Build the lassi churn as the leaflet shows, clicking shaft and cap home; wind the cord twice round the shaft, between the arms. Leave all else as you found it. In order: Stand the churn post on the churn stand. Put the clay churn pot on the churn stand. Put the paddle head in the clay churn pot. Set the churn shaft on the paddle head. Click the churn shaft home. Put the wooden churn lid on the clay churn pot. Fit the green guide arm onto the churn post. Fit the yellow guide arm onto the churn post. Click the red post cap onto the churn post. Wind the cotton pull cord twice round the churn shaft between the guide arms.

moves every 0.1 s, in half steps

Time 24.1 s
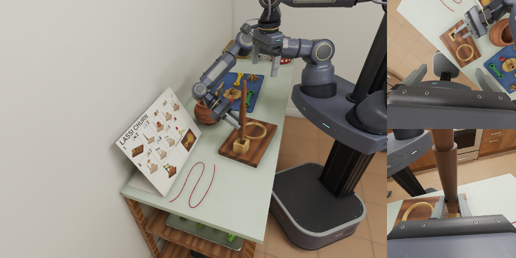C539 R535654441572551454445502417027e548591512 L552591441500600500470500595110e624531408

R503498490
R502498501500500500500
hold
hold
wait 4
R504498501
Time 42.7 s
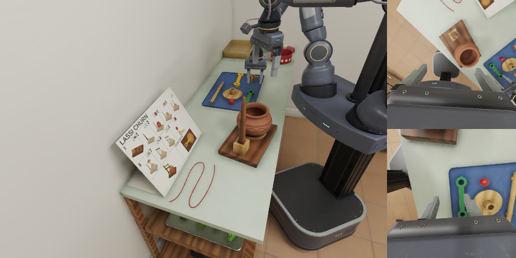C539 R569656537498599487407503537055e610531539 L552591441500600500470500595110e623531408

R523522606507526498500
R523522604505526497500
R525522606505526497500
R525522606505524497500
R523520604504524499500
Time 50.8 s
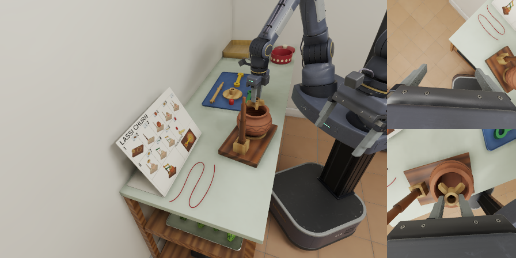C539 R556641470500600500567500574032e601528504 L577602356467594489470500595110e669527384

R504538501
R502558501
R502572501
R502578501
R502576501
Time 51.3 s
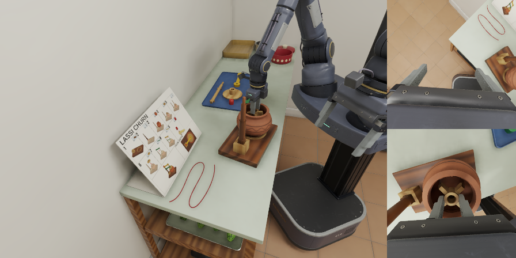C539 R556659470501600501568499574032e591533495 L577602356467594489470500595110e669527384

R501570502
R503564503
R502548501
R502536501
R501528502
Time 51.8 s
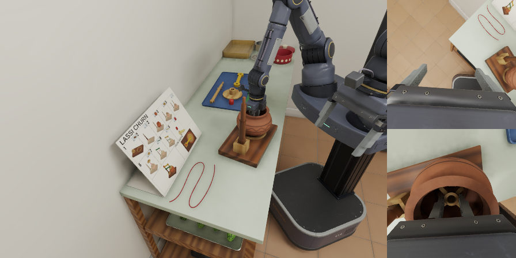C539 R556673470500600500567499574032e581541487 L577602356467594489470500595110e669527384

R501524502
R501514502
hold
hold
R502498501
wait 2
R502498501500498500512
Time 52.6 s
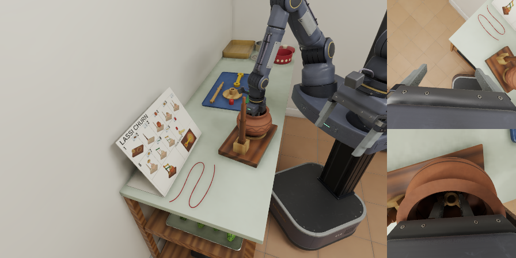C539 R556676470500600500567500574032e579544485 L577602356467594489470500595110e669527384

hold
hold
hold
hold
hold
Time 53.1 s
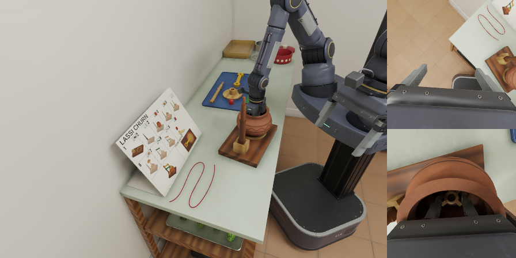C539 R556676470500600500567499574044e579544485 L577602356467594489470500595110e669527384

R499490502
R499472502
R501448502
R502426501
R502416501
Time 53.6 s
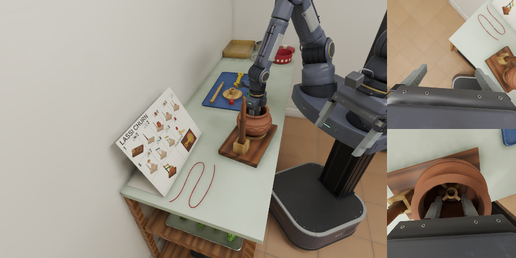C539 R556666470500600500567500574044e586537490 L577602356467594489470500595110e669527384

R502414501
R501426502
R501442502
R501464502
hold
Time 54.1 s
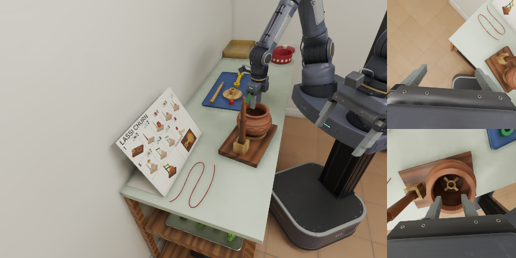C539 R556649470500600500567500574044e597529499 L577602356467594489470500595110e669527384

R500496500
hold
hold
hold
R494502523496508501500
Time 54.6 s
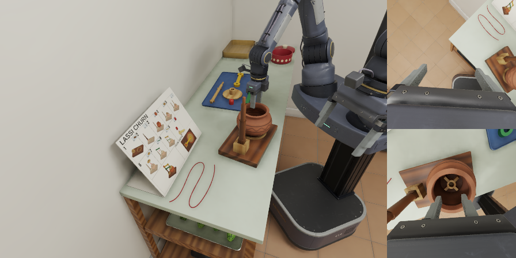C539 R556648470500600500567500574044e597529499 L577602356467594489470500595110e669527384

R487506548492516500500
R477510577488524497500
R472512594486528496500
R467514605486532498500
R467514607484534498500
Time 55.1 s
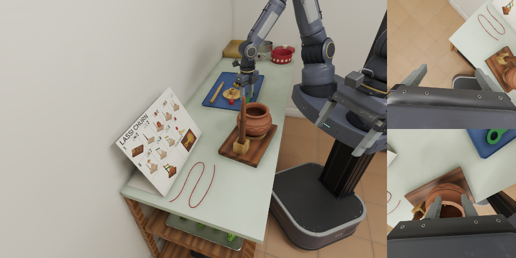C539 R548651493501599488583506555044e594531512 L577602357467594489470500595110e669527384

R467516605485534496500 L502498501
R467518605486534496500
R467520605486534498500
R465520604486532498500
R465522604484532498500
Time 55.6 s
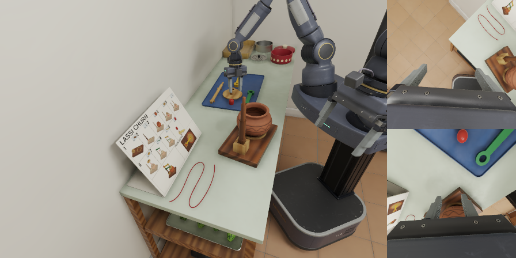C539 R539657520499597475596508527044e587537527 L577602357467594489470500595110e669527384

R466524603485532496500
R465528604486534496500
R466528601486532498500
R468530601486532498500
R468532603486534498500
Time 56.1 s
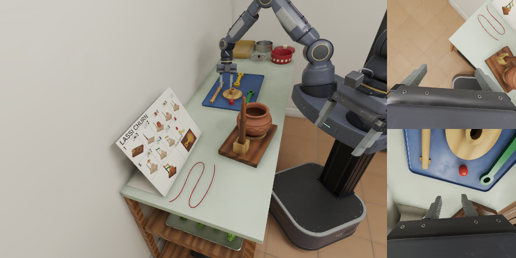C539 R529664548492592463600507496044e578549540 L577602357467594489470500595110e669527384

R466534603486534496500
R464534600486532496500
R465534598486530498500
R468532593488530499500
R476524574490524499500
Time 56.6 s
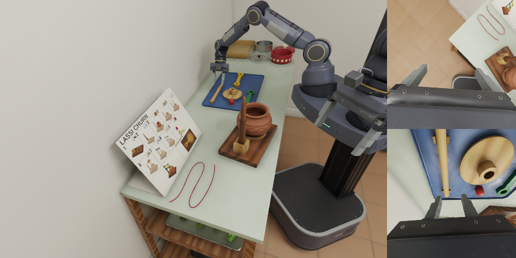C539 R520674573483588455595501467044e571570554 L577602357467594489470500595110e669527384

R483516553494518500500
R493508527
R498500508500504500500
hold
hold
hold
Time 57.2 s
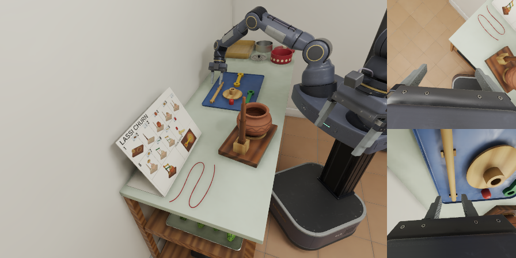C539 R518675579481587454592500462044e571577559 L577602357467594489470500595110e669527384

hold
hold
R503498497
hold
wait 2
R508510510
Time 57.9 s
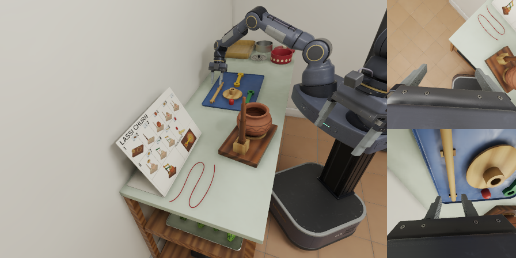C539 R518675578481587454592500462044e571577558 L577602357467594489470500595110e669527384

R515524523
R520538534
R520544539
R517548529
R510544515499498502500
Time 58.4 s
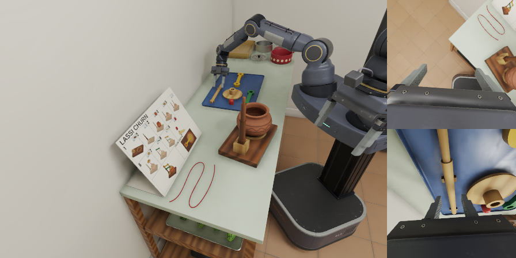C539 R522687586481587454592500462044e571587564 L577602357467594489470500595110e669527384

R505538505
R503534503
R502520499
hold
hold
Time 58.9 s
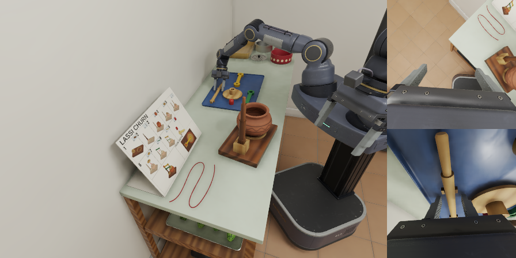C539 R523693587481586453593500463044e571593565 L577602357467594489470500595110e669527384

hold
R500498500500500500460
R500498500500500500460
R502498499500500500460
hold
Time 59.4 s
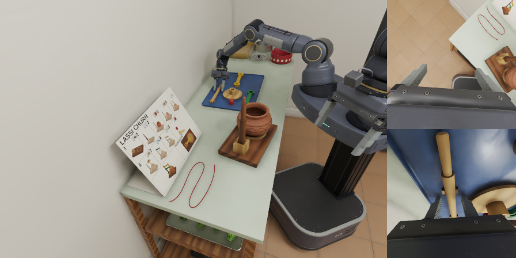C539 R523693587481586453593500463037e571594565 L577602357467594489470500595110e669527384

hold
R502496499500500500470
hold
R502498499
R502494499
R503476497502500501500
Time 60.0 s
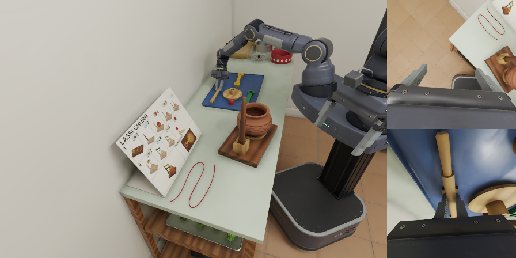C539 R523692587481586453593500463017e571593565 L577602357467594489470500595110e669527384

R504454493
R508438477510496501500
R514434456518492501500
R520430435525490501500
R526432426527488499500
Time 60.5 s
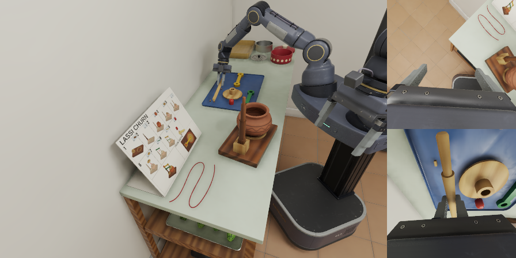C539 R525678579482591463594505467017e572571556 L577602357467594489470500595110e669527384

R529428419531486500500
R528432421531486500500
R526432420531486500500
R526430420531486500500
R526430422531488500500
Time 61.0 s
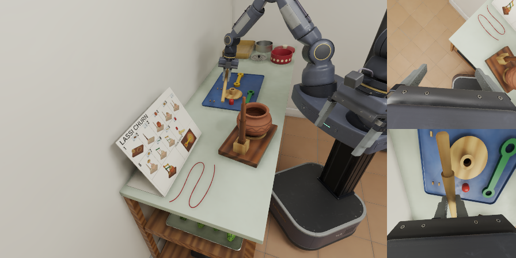C539 R532658556484598492598514483017e582543535 L577602357467594489470500595110e669527384

R526428422531488500500e564432426
R527428418531486500500e575440440
R526430422531486500500e578452459
R524428420531486500500e578462472
R522426421531486500500e570470480
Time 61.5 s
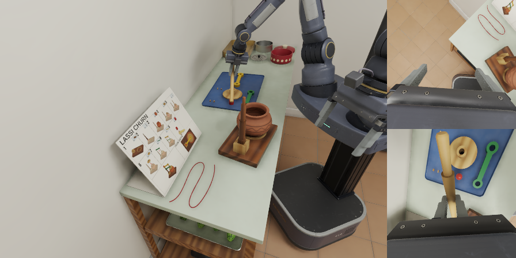C539 R539640535483597518598518500017e602528521 L577602356467594489470500595110e669527384

R522426421533488501500e561478483
R522428421532488503500
R522430419532486503500
R525434418533486501500
R526438414535486501500
